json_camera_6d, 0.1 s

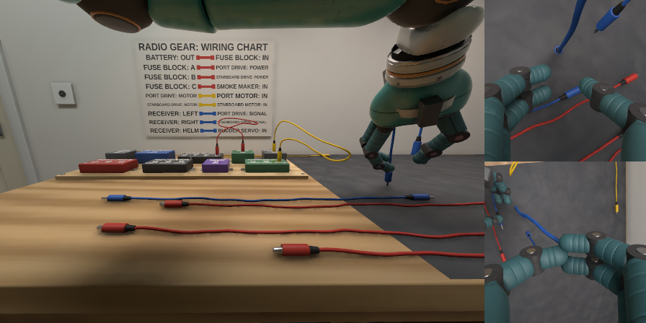R 315 -234 286, -14 80 58, 10 -57 81, 0, tips 0 -7 130, 12 3 131, -12 3 131. L 273 -5 275, 46 65 60, 85 -15 -50, 26, tips 0 22 146, 12 -21 147, -12 -21 147. Base. Head 0 13. Camera 125, 0 -98 -22
{"right": {"position": [0.315, -0.234, 0.286], "rotation": [-0.986, -0.169, 0.004, 0.102, -0.574, 0.812], "gripper": 0.000, "thumb": [0.000, -0.007, 0.130], "index": [0.012, 0.003, 0.131], "middle": [-0.012, 0.003, 0.131]}, "left": {"position": [0.273, -0.005, 0.275], "rotation": [0.236, -0.743, 0.626, 0.854, -0.149, -0.499], "gripper": 0.026, "thumb": [0.000, 0.022, 0.146], "index": [0.012, -0.021, 0.147], "middle": [-0.012, -0.021, 0.147]}, "base": [0.000, 0.000, 0.000], "head": [0.000, 0.219]}

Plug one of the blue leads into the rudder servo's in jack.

{"right": {"position": [0.315, -0.234, 0.286], "rotation": [-0.986, -0.169, 0.004, 0.101, -0.574, 0.812], "gripper": 0.000, "thumb": [0.000, -0.002, 0.127], "index": [0.012, -0.001, 0.129], "middle": [-0.012, 0.000, 0.129]}, "left": {"position": [0.282, 0.004, 0.285], "rotation": [0.180, -0.761, 0.623, 0.872, -0.170, -0.460], "gripper": 0.026, "thumb": [0.000, 0.022, 0.145], "index": [0.012, -0.021, 0.146], "middle": [-0.012, -0.021, 0.146]}, "base": [0.000, 0.000, 0.000], "head": [0.000, 0.219]}
